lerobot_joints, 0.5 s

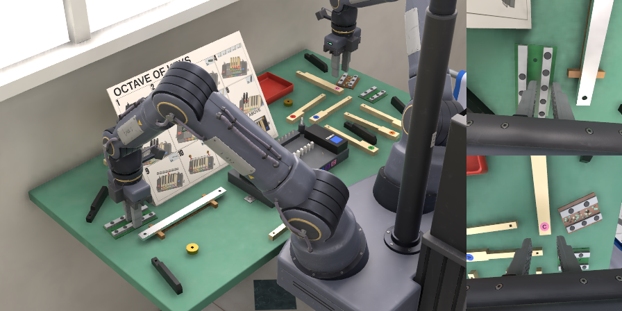R joints 23 36 0 75 -21 62 -16, 511 -441 79, 0 0 -100, 2 -100 0, 35. L joints 19 35 3 96 -29 47 -93, 473 347 22, 0 0 -100, -100 9 0, 21. Torso joints 470. Base. Camera -619 1057 1132, 59 -55 -59, -70 -72 -2
{"right_j1.pos": 23.3, "right_j2.pos": 36.2, "right_j3.pos": -0.4, "right_j4.pos": 75.1, "right_j5.pos": -20.6, "right_j6.pos": 61.9, "right_j7.pos": -15.9, "right_grip.pos": 31, "left_j1.pos": 19.3, "left_j2.pos": 34.8, "left_j3.pos": 2.9, "left_j4.pos": 95.8, "left_j5.pos": -28.9, "left_j6.pos": 47.0, "left_j7.pos": -92.9, "left_grip.pos": 19, "t1.pos": 469.5, "forward.pos": 0.0, "left.pos": 0.0, "turn_left.pos": 0.0}

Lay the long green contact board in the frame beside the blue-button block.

{"right_j1.pos": 23.3, "right_j2.pos": 36.1, "right_j3.pos": -0.4, "right_j4.pos": 75.1, "right_j5.pos": -20.6, "right_j6.pos": 61.9, "right_j7.pos": -15.9, "right_grip.pos": 31, "left_j1.pos": 19.4, "left_j2.pos": 35.5, "left_j3.pos": 2.6, "left_j4.pos": 95.9, "left_j5.pos": -29.2, "left_j6.pos": 46.1, "left_j7.pos": -92.7, "left_grip.pos": 0, "t1.pos": 469.5, "forward.pos": 0.1, "left.pos": 0.0, "turn_left.pos": 0.0}
